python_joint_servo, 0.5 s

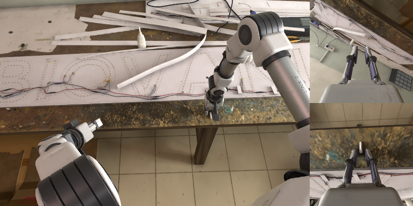R joints 109 26 104 -67 -9 87, 470 -398 15, 0 0 -100, 71 71 0, 24. L joints 134 -10 95 83 -40 -84, 652 47 303, 32 -60 -73, 49 77 -41, 20. Torso joints 827. Camera 228 135 1067, 38 -32 -87, -72 -70 -5
right.servo_j([1.910, 0.459, 1.807, -1.177, -0.164, 1.520])
right.gripper.move(0.024)
left.servo_j([2.330, -0.183, 1.663, 1.446, -0.702, -1.470])
left.gripper.move(0.020)
torso.move(0.827)

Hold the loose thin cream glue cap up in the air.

right.servo_j([1.905, 0.460, 1.802, -1.150, -0.160, 1.492])
right.gripper.move(0.014)
left.servo_j([2.329, -0.184, 1.660, 1.444, -0.702, -1.465])
